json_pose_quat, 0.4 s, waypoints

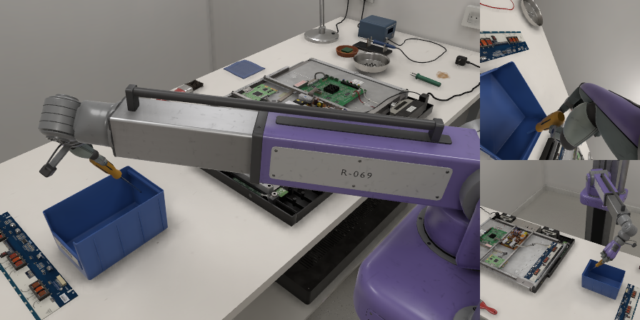R 724 309 1041, 0 -51 -86, 100 4 -2, 3, tips 15 29 122, 16 61 122, 7 33 70, -8 29 64, -18 31 56. Camera -45 626 1596, 57 -56 -59, -71 -70 -2
{"arm": {"position": [0.724, 0.309, 1.041], "rotation": [0.184, 0.666, 0.696, -0.193], "gripper": 0.003, "thumb": [0.015, 0.029, 0.122], "index": [0.016, 0.061, 0.122], "middle": [0.007, 0.033, 0.070], "ring": [-0.008, 0.029, 0.064], "little": [-0.018, 0.031, 0.056]}}

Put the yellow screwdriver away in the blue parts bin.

{"arm": {"position": [0.722, 0.302, 0.968], "rotation": [0.168, 0.670, 0.700, -0.182], "gripper": 0.000, "thumb": [0.019, 0.061, 0.106], "index": [0.022, 0.029, 0.109], "middle": [0.007, 0.033, 0.071], "little": [-0.017, 0.031, 0.057]}}
